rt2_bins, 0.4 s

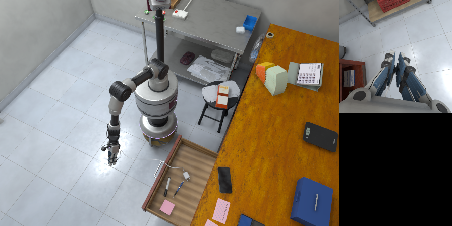R -39 -615 691, 12 -59 -80, -84 37 -40, 10. Camera 572 -946 2299, -22 47 -85, 90 44 0

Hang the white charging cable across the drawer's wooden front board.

0 178 139 69 138 127 152 255
